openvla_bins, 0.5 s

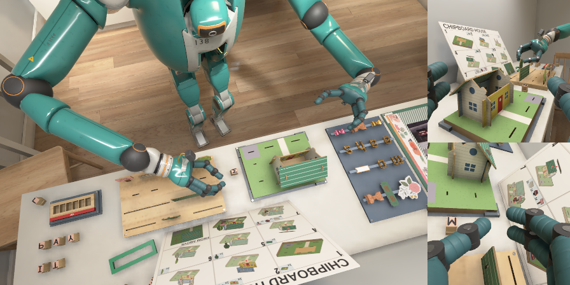R 13 110 598, 89 31 33, 2 71 -71, 16, tips 0 -17 145, 12 16 146, -12 16 146. L 376 -93 637, -71 58 -39, -70 -64 32, 105, tips 0 61 146, 12 -61 146, -12 -60 146. Base. Camera 1524, -3 -36 -93

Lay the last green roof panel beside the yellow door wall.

49 155 127 176 155 92 32 128 128 128 128 128 128 128 128 128 128 128 128 128 128 128 212 128 128 128 128 128 128 128 128 128 128 128 128
